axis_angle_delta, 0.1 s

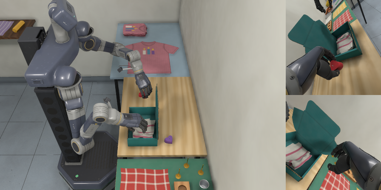R 397 -310 210, 25 5 -97, 95 19 25, 32, tips 15 23 124, 21 71 125, 4 70 125, -12 71 121, -28 73 109. L 425 16 125, 15 -2 -99, -32 95 -7, 36, tips 15 -19 125, 21 -68 125, 4 -72 126, -12 -63 122, -28 -65 109. Base. Camera 427 -1056 1178, 0 71 -70, 100 -1 -1

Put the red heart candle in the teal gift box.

right position: 0.0 0.0 0.0; gripper: 3.2; thumb: 0.0 -0.1 0.0; index: 0.0 0.0 0.0; middle: 0.0 0.1 0.0; ring: 0.0 0.0 0.1; little: 0.0 0.0 0.0
left position: -0.5 -5.0 -0.4; rotation: -0.34 -0.26 -0.90 0.4; gripper: 2.2; thumb: -0.1 -1.2 -0.2; index: -0.1 0.6 -0.1; middle: 0.0 0.8 -0.2; ring: 0.0 0.0 0.0; little: 0.0 0.0 0.0
base: 0.0 0.0 0.0
